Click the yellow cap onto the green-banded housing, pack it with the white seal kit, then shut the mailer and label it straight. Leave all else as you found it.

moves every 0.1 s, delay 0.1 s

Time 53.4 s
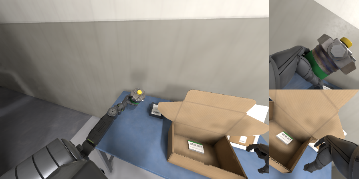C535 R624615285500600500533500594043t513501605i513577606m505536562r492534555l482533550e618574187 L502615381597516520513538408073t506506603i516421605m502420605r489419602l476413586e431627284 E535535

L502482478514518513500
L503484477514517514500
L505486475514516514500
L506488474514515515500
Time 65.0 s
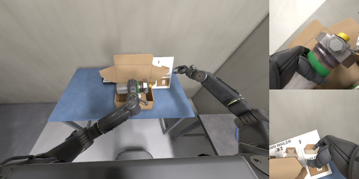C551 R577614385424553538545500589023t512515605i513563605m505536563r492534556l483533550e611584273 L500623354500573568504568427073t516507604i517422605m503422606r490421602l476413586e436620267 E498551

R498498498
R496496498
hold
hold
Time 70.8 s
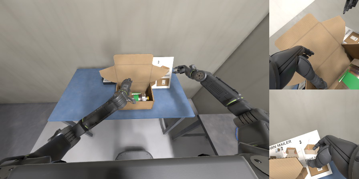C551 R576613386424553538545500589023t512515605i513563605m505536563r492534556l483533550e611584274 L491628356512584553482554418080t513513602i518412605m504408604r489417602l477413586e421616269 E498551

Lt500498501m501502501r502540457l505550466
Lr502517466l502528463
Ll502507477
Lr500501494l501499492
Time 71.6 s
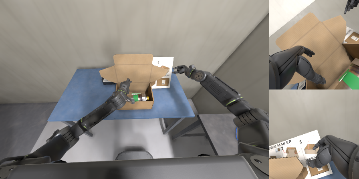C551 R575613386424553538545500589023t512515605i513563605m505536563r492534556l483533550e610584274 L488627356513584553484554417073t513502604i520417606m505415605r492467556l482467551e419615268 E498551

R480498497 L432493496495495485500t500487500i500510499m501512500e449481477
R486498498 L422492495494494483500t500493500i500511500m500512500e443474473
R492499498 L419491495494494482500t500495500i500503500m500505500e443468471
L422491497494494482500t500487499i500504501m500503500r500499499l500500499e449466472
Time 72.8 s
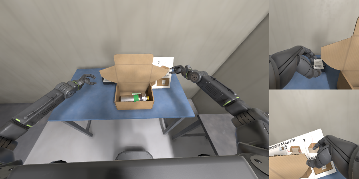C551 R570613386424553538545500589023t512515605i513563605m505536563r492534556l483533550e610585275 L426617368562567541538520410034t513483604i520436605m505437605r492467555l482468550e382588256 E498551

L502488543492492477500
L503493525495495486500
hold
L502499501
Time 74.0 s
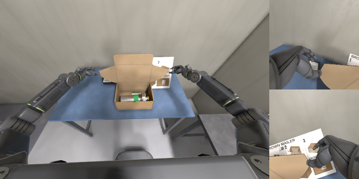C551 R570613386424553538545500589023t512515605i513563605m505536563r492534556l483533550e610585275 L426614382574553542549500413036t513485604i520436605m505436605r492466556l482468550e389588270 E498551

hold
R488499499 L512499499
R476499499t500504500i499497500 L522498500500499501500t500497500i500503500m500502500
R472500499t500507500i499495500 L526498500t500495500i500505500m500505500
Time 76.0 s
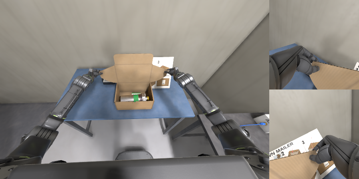C551 R560613384439549562571500570000t510531604i514545605m505537560r492534553l482533548e598603271 L436613381557549566576500434004t511472605i520456606m506454606r492466556l482468550e402606267 E498551

R485502453503513502500r500500498 L516501453504487498500i497510496l501499498e518528465
R475502443504508502500 L527502444504493498500r500500498l501499498e516527459
R466502444505506503500i502487495m500500497r500500498l500500498 L535502446504495497500i498506497r500500498l501500498e521525463
R458503454505505503500r500500498 L543502456505496497500r500500498l500500498e531524471
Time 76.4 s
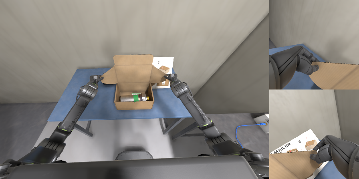C551 R555614369448545573581500558000t511534603i514544605m505537557r492534552l483533546e592613260 L442614366547545576585501447000t512469603i519459605m505456605r492466553l482466547e409616256 E498551

R454504463505505503500i502486494r500500498l500500498e464525476 L547503466505495497500e539523478
R456504473504505503500m500500498r500500498e462521484 L543503476505495497500t502488496i498507497r500500498l500500498e540519486
R461504481504504503500i501486494l500501499 L537504484504495498500e536514491
R467502487504504502500i495486493m500501498r500501498l500501499 L531504488503496498500i497509497m500503499r500500498l500499498
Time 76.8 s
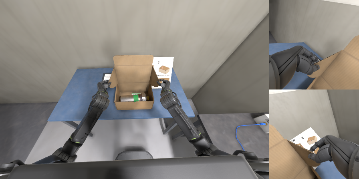C551 R540615358451539578585500553000t516531605i523542605m505537554r492533549l483533544e581622250 L457615355544539581588500452000t514469604i521457605m505458604r492466551l482467545e421624248 E498551

R471502489503503501500 L527504490503497498500
R480502492502502501500i498487494l500501499 L519502493502498499500
R489501495 Lt499486495m500503499r500499498l500499499
Rt503516494r499501499
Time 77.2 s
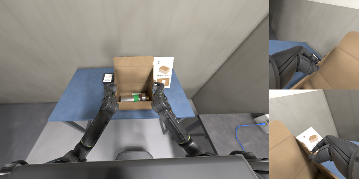C551 R532616355455536582587499549000t514531604i515545606m505538553r492534548l482534543e571626248 L465616353540536584590500457002t515471604i521456606m505457605r492466549l482466544e432627245 E498551

hold
hold
R498509490 L502509491r500499499
R498519483499499500500 L502519484499502500500
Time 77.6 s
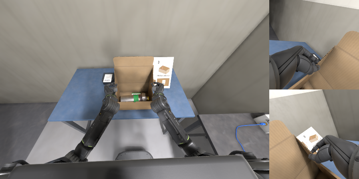C551 R532616355455536582588500548000t515532604i516545606m505538553r491535547l482535543e570626247 L466616353540536584590501457002t515471604i521456606m506457605r492465547l482465543e433627245 E498551

R498528478e505501477 L503527478
R499531479498499499500 L502531479
R500535481 L502534481e494500478
R500537483t502513495i501484493r500501500 L501537483
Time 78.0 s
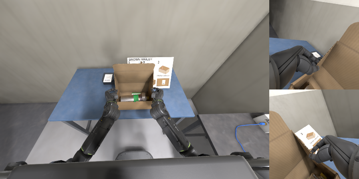C551 R532625349455537582588499548000t514533604i516545606m505538553r491535547l482535543e570627241 L466625347540536584590500457002t512471604i521455606m506457605r492464547l482465543e432628238 E498551

R500535486 L500534487498501501500
R501530490 L499530491
R502525493 L499524493i496511495m499502498r499499500
R502521495t500511497i502488496 L498521495
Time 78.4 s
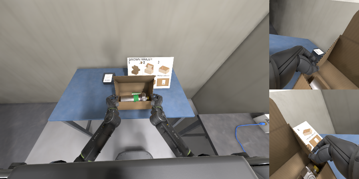C551 R532637344455537581587499548000t515532604i514545606m505538553r491536547l482535543e570627234 L466637342540537584590501457002t511471604i521455606m506457605r492464547l482465543e432628232 E498551

R501513495t500504499i501496499 L498514497
Rt500500499i500501500 L497507498t503485494m500502499
R500500496t500499500i500501500
R501498495500499500500t500498499i499501499 L498500499
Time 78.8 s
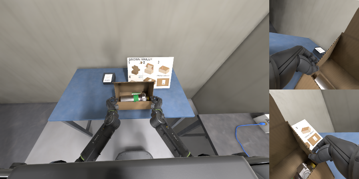C551 R533641343455537581587499549000t515531604i514547606m505538553r491536547l482535543e569627231 L465641341540537584590500457002t511471604i520455606m505457604r491464547l482465543e432628230 E498551

R507493487502496497500t500498500i500502499e519494492 L499500499500501500500t504486495i497512495m500502500
R514487480504492493500t500494500i499506499m500500501r500499501l500500501
R519482477505489490500t499488501i499513499m500500503r500499504l501498502
R521478480505488489500t498483500i499518499m500499504r500499503l500499504
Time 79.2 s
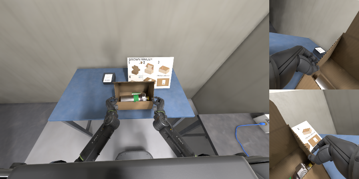C551 R536638338452538579584494554004t515528604i513551605m505538553r492535548l482535543e575625229 L464641341540537584590500456002t513471604i521456606m506457605r491464547l482465543e431628229 E498551

R522471490506486488500t498481500i500518500m500499506r500499506l500499503
R523465500508485486500t499480500i500517500m500499506
R524459510509483484500t499480500i500516501m500500505r500499504l500500501e556465519
R523455515509482483500t500483500i500516500r500500502l500500501e557458527
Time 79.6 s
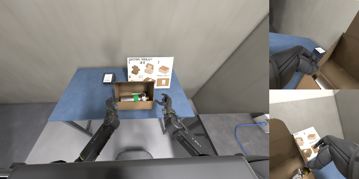C551 R543628335445540573571477566036t513506605i512573605m505536560r492534554l482533547e592617226 L464641341540537584590500456002t513471604i521456606m506457605r491464547l482465543e431628230 E498551

R518452517509481482500t500487499i501513499e555452531
R511450516510480481500m500500501r500500501l500500501e548449532
R500449515511478479500i500503499l500500501
R490447514511476478500l500500501
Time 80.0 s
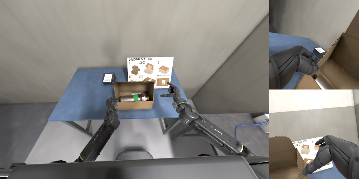C551 R549612341439546564546455576059t513491604i513588604m505537562r492534555l482533548e611601236 L464641341540537584590501456002t513471604i521456606m506457605r491464547l482465543e431628229 E498551

R479445512512474476500l501500501
R471445511513473475500l501499502
R467449510513473475500l501500501
R465455509512475476500l500500501
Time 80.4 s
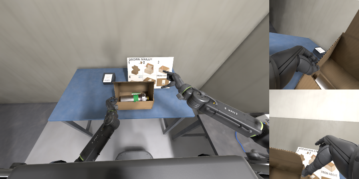C551 R541593345435556552505436577060t513490603i513587604m505537562r492534556l482533550e621583251 L464641341540537584590501456002t513471604i521456606m506457605r491464547l482465543e431628229 E498551

R460467508511477478500e496464545 Lt502485495i495513495m499501500
R453479507511478480500e488472548
R447492506510479482500e480477552
R443500506509480482500e475475554
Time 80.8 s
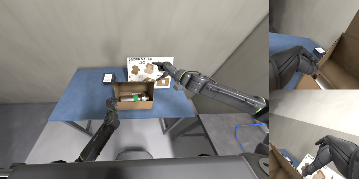C551 R527583349439567542467430563060t513490603i513587604m505537562r492534556l482533550e620569267 L464641341540537584590501456001t513470604i518456606m505457605r491464547l482465543e431628229 E498551

R441505506508481482500
R441506505508482482500
R456505503506487487500
R475503501504493492500
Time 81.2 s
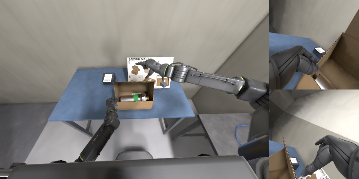C551 R507585351445575536440434546060t513490603i513587604m505537562r492534556l482533550e611560285 L464641341540537584590501456001t513470604i517456606m505457605r491464547l482465543e431628229 E498551

L500500499
Lt501486495i500512495m500502499
hold
hold
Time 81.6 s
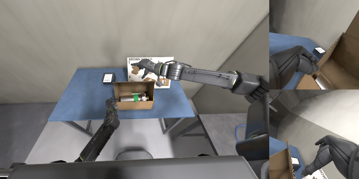C551 R504585351447577536436436542060t513490603i513587604m505537562r492534556l482533550e607556291 L464641341540537584590501456001t513470604i519456606m505457605r491464547l482465543e431628229 E498551

hold
hold
hold
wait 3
Lt499486495m500501499
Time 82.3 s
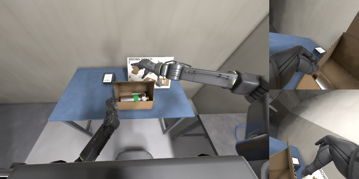C551 R504585351447577536436436542060t513490603i513587604m505537562r492534556l482533550e607556291 L464641341540537583590500456001t513470604i520456606m505457605r491464547l482465543e431628229 E498551

hold
hold
hold
hold
hold
hold
Lt498486495
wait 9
Lt497486495
Ri501502499m500500501
Ri502502500m499501513r500499505l501499502
Ri504502500m498513531r499504527l502497514
Ri504502500m498540540r497529544l499512535
Rm499550530r497549540l494541538
Rm500536514r498548522l493554523
